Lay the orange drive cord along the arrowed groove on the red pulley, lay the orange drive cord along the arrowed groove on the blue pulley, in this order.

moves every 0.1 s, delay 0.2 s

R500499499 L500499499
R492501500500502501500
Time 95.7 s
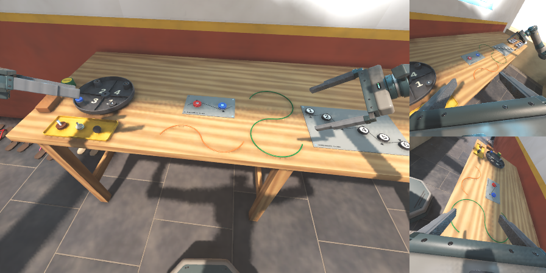C550 R589601365433567531508465593128e649596271 L409580360577552537560461431128e351600272

R480504501499506502500
R464508502497512503500
R450511504496516504495
R441514504496519505500
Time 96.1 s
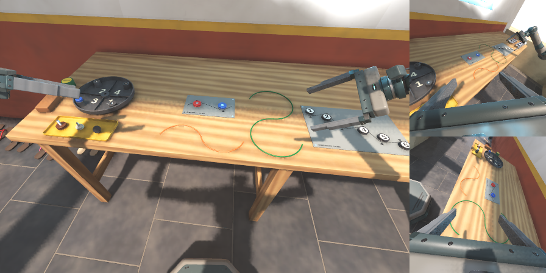C550 R583603366434567534515467593128e648598271 L409580360577553537560461431128e350600272

R437515505496520505482e476529513
R437516505496521506500e470532517
R437516505496521506476e463535522
R438517505496521506500e458536524
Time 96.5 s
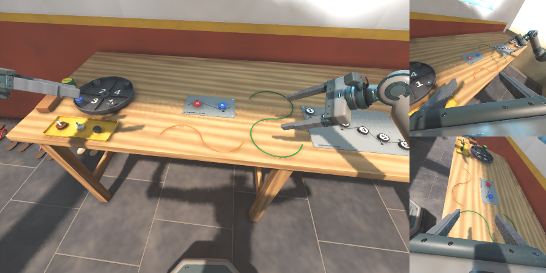C550 R562608368440565546537473589105e641607274 L409580360577553537561461431128e351600272

R438517505496521506476e450538526
R439519505496521506500e442538527
R439520505495521506484e436539525
R440522505495521505500e431538523
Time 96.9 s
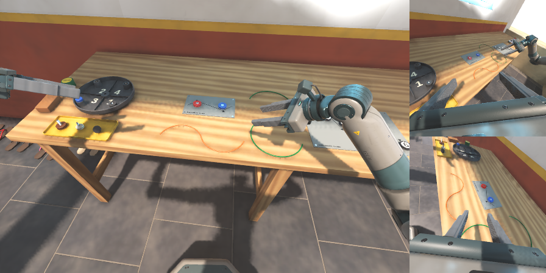C550 R541615370448564556560481578057e625620283 L409580360577553537561461431128e351600272

R441523504496521505495e426536518
R442525504496521505500e424535513
R443527504496521505500e423532506
R451526503496518505500e435524503
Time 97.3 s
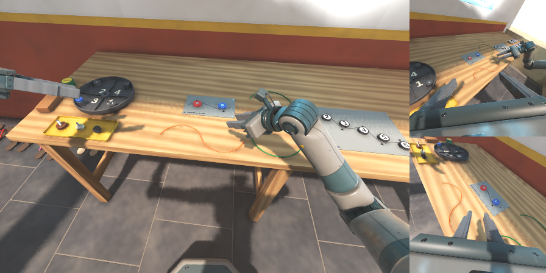C550 R520623372459565564578489561036e601633289 L409580360577553537561460431128e351600272

R460523502497515504500e470501514
R470519502498512503500e511470535
R475518502498510502500e534442554
R479520501498510503500e534427562
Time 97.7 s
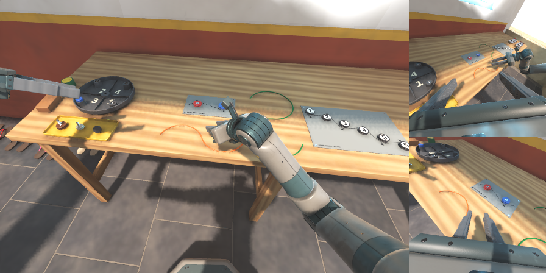C550 R505631374469566569589495545036e588635294 L409580360577552537560460431128e351600272

R482524501497510503500e522422561
R487522500497508503500e510434549
R495515500497505501500e504457530
Re502480514
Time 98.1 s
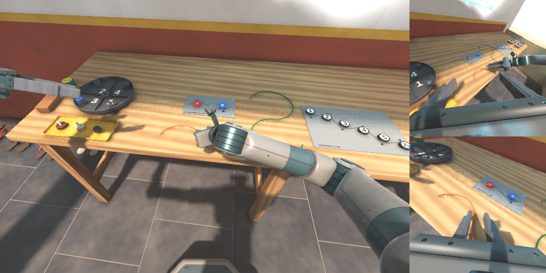C550 R497639374475566571594499534036e596611314 L409580360577552537560460431128e351600271

R502501499
R501499499
hold
hold
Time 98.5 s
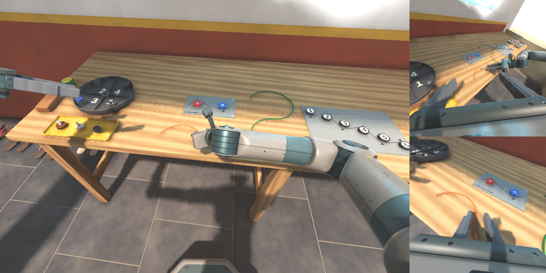C550 R497640374476567570595499532036e596606317 L409580360577552537560461431128e351600272

hold
hold
R501498498
hold
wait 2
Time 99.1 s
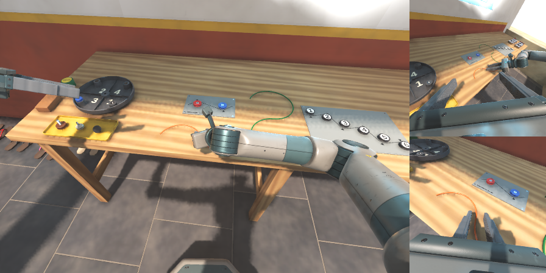C550 R497640374476567570595500532036e596606317 L409580360577552537560460431128e351600272

hold
R500501499e500496502
R499503498e500493504
R498504497e500490506
R498505497e499490507
R498505497e499489507
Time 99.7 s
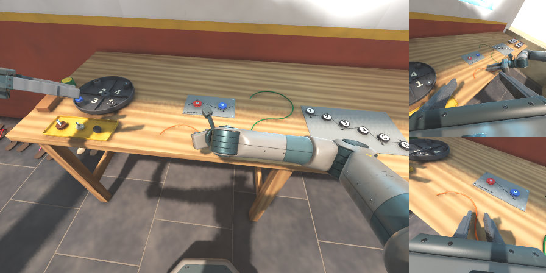C550 R496641374476567570595499533036e597604318 L409580360577552537560460431128e351600271

R499506498e501488507
R500506499e500486508
R501507499e501485508
R501499499e500504498
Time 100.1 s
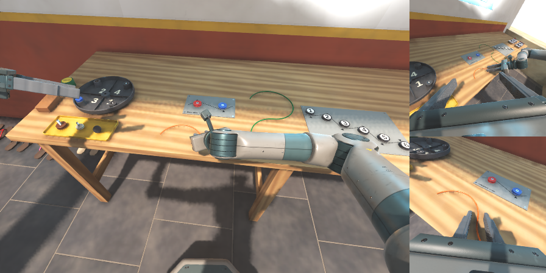C550 R496643373476567570595500532036e597600321 L409580360577552537560460431128e351600271

Re499509495
hold
hold
hold
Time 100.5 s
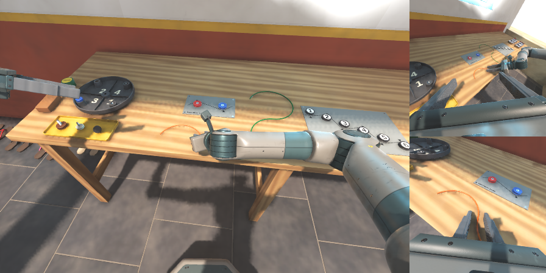C550 R496643373476567570595500533036e597601320 L409580360577552537560460431128e351600271

hold
R501499499500500500464
hold
hold
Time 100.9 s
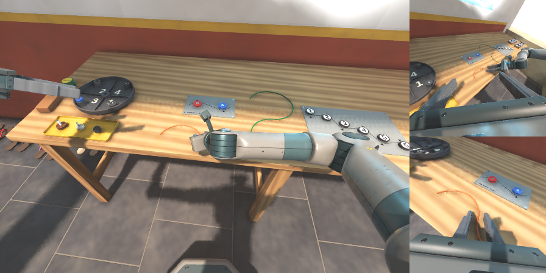C550 R496643373476567570595500533035e596601320 L409580360577552537560460431128e351600271

hold
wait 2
R501487499
R501474500498500500500
R501458501492500498500
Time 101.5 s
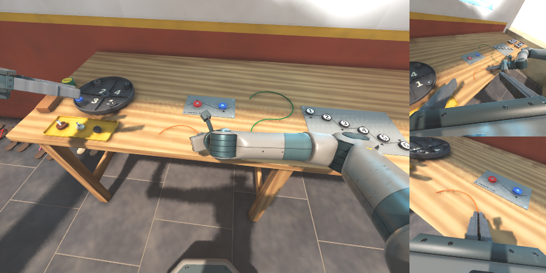C550 R496643373476567570595500533004e596601320 L409580360577552537560460431128e351600271

R501449501486500496500e489455525
R501442503486499496500e489448526
R502441507490497496500
R504446519495491498500
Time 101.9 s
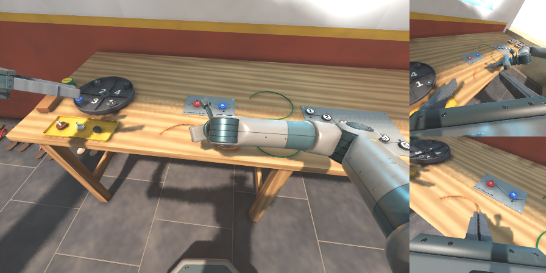C550 R496630374478574563595500532004e594589327 L409580360577552537560461431128e351600271

R506454533498486499500
R509467546499482500500
R510478554500480501500
R510489557501479501500
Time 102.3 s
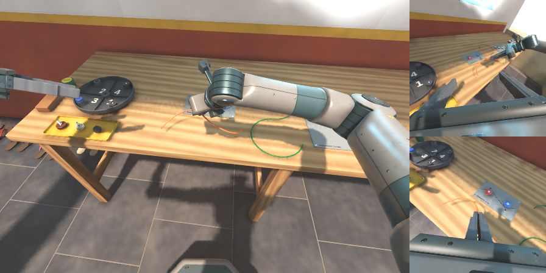C550 R497612382474579555591500543004e597575330 L409580360577552537560460431128e351600271

R511498559501479501500
R510506558501480501500
R510512558501480501500
R510520555502480501500
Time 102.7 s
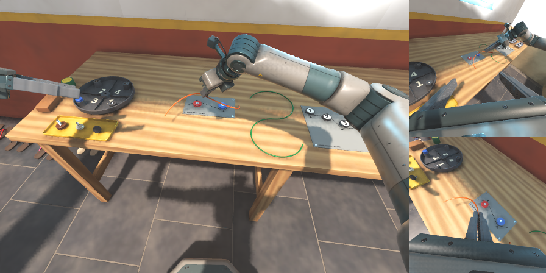C550 R500609401461580546577500563004e600571330 L409580360577552537561461431128e351600271

R510528552502480501500
R509538545502481500500
R507545537501483500500
R505551524501488500500
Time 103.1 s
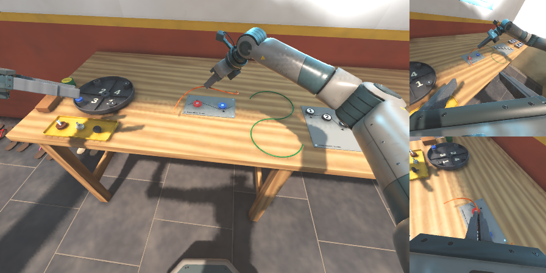C550 R503616420450579536560501580004e592574333 L409580360577552537561461431128e351600271

R503553512501493500500
R502546503
R501536499
R501520498
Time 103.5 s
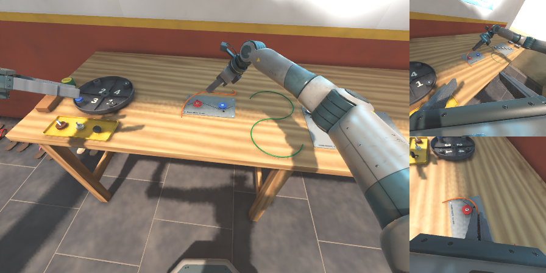C550 R505632429445578529548501588004e582581333 L409580360577552537560460431128e351600271

R501509498
hold
hold
hold
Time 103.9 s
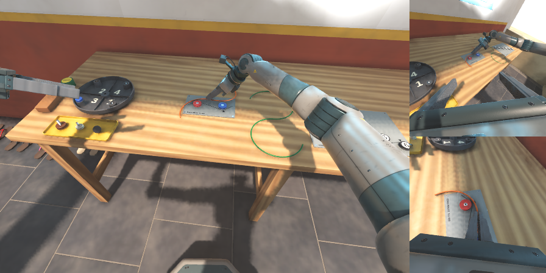C550 R505639429445578529548500588004e581583333 L409580360577552537560461431128e351600271

R501500495
R502500491500502500500
R502499489500504500500
R502499489500507500500
R501499489500511500500
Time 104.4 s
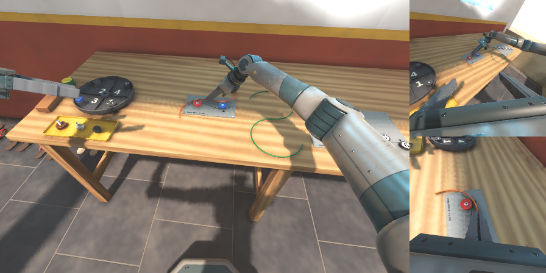C550 R505640427446579530549500587004e584584332 L409580360577552537560460431128e351600271

R502500489500515500500
R501499490500516500500
R501498492499514500500
R500498494
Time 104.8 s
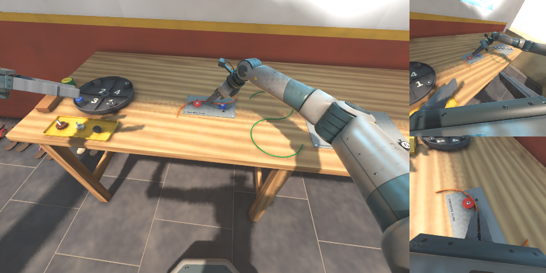C550 R505640424451579537560500580004e590585330 L409580360577552537560460431128e351600271

hold
R502499498500501500500
hold
hold
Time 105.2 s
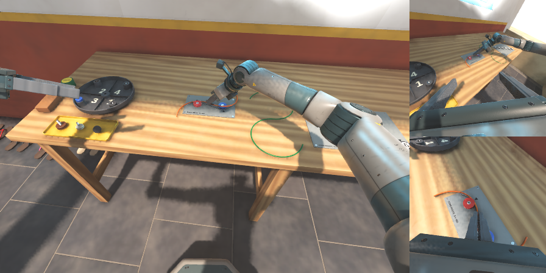C550 R505640422455579541568500574004e591585330 L409580360577552537560460431128e351600271

hold
hold
R500499497501505501500
R500500495502509502500
R500501495505508505500
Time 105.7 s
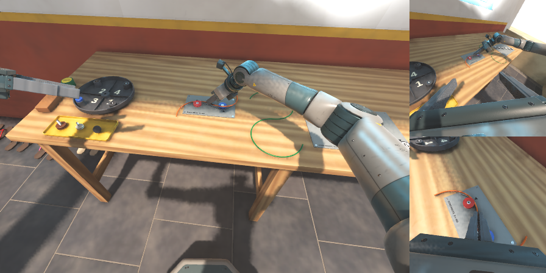C550 R505640422455579542568500573004e592585329 L409580360577552537560460431128e351600271

R501501496508504507500
R502503497509501509500
R502504498509500509500
R501503499507495507500
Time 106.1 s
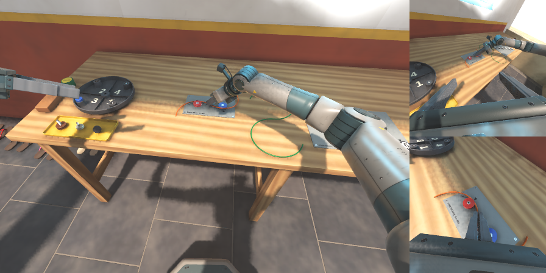C550 R505640421454574550574500568004e597590326 L409580360577552537560460431128e351600271

R501501501504490504500
R501499502502486502500
R501498503500485501500
R501498501500489500500
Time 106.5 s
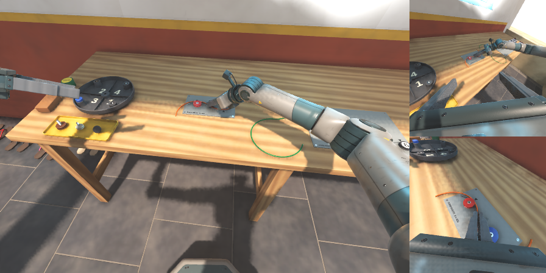C550 R505642421446567551569500572004e599592324 L409580360577552537560460431128e351600271

hold
R501498499
hold
hold
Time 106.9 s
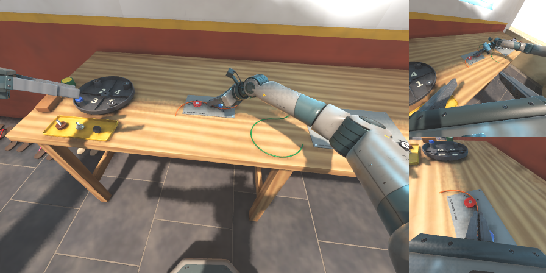C550 R506642422440566545560500580004e598591324 L409580360577552537560460431128e351600271

R501499499500500500517
hold
hold
hold
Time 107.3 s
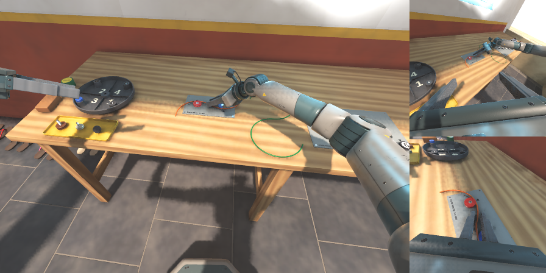C550 R506642422440567545560500580021e598591325 L409580360577552537560460431128e351600271

R501497499500500500504
R502487498
R503475496500501500516
R507461489500504500500
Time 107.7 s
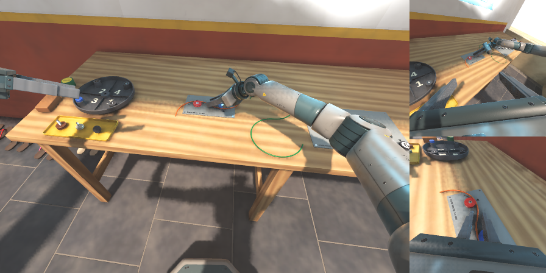C550 R506641422440567544560500580025e598590325 L409580360577552537560460431128e351600271

R511453481500507500520e527476496
R515450473500510500500
R516450470500511501510
R514459472500510500500
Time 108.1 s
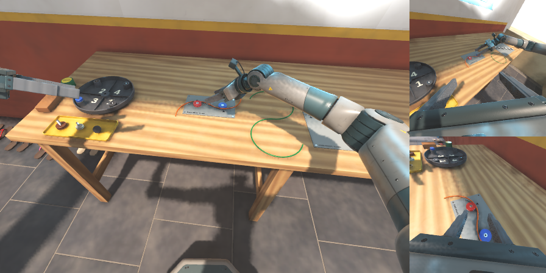C550 R509626417444567549565500576061e607583323 L409580360577552537560460431128e351600271

R511468478500508500500
R506481486
hold
hold
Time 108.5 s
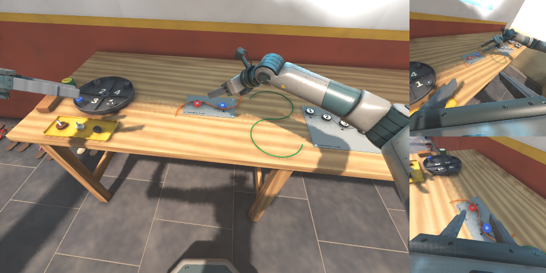C550 R513615409449566555573500568071e614579321 L409580360577552537560460431128e351600271

hold
R501499499
hold
hold
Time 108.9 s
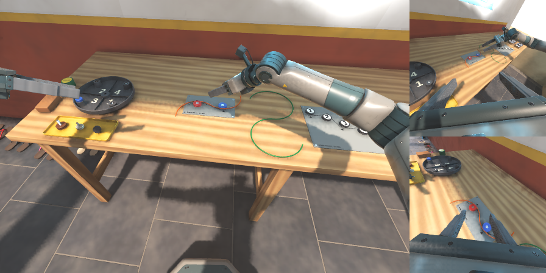C550 R513614409449567555573500568071e614578321 L409580360577552537560460431128e351600271

hold
hold
hold
hold
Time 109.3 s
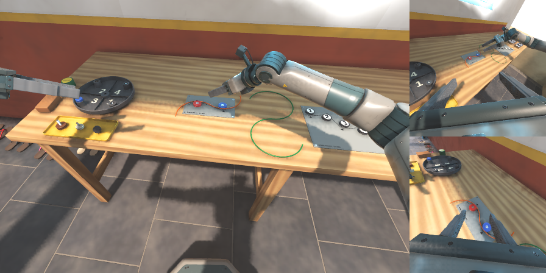C550 R513614409449567554573500568071e614578321 L409580360577552537560460431128e351600271

done
